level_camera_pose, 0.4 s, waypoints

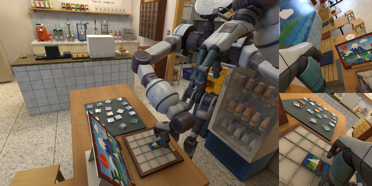R 152 637 617, 0 100 0, -42 0 91, 29, tips 24 24 133, 24 93 136, 9 54 91. L 220 160 421, 0 100 0, 75 0 66, 119, tips 22 14 152, 30 -130 154, 6 -130 154. Base. Camera 666, 2 47 88, 100 -5 0
R538659404500600500458500591029t500500500i500500500m500500500 L555540355500600500575500566119t500500500i500500500m500500500 B500500500

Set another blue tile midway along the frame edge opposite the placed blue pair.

R518655437500600501463499593029m500501502
